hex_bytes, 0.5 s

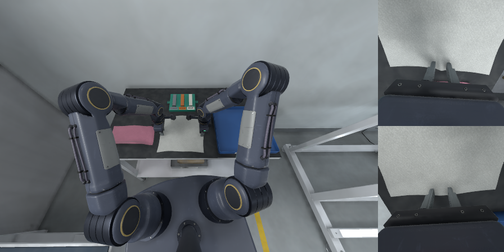R 85 700 427, 0 100 0, 1 0 100, 33. L -173 700 429, 0 100 0, -1 0 -100, 27. Base. Camera 1474, 0 83 56, 100 0 0

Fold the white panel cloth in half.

8037D17FE7FD806804CA580882E7FF7FF802804EEA800800800
